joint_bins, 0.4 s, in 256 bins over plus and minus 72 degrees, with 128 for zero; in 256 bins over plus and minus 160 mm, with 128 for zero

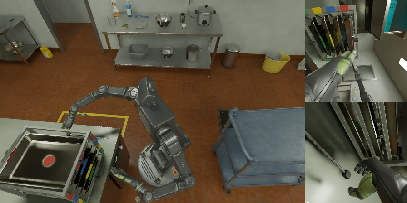R joints 71 53 -87 49 117 -34 -81, 645 -479 86, 36 -31 -88, 65 76 0, 50, tips 15 14 124, 21 80 126, 4 79 125, -13 80 122, -27 82 109. L joints -7 41 12 116 142 -64 47, 340 193 345, -33 -79 51, -82 51 26, 28, tips 55 -104 75, 27 -143 97, 5 -151 105, -18 -145 97, -40 -124 84. Torso joints 455. Base. Camera 333 621 1406, -28 -57 -78, -86 50 -5

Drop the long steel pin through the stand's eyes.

128 128 128 128 128 128 128 134 128 128 128 128 128 128 128 128 128 128 128 128 128 128 128 128 128 128 128 128 128 128 76 128 128 128 128 128 128 128 128 128 128 128 128 128 128 128 128 141 100 136
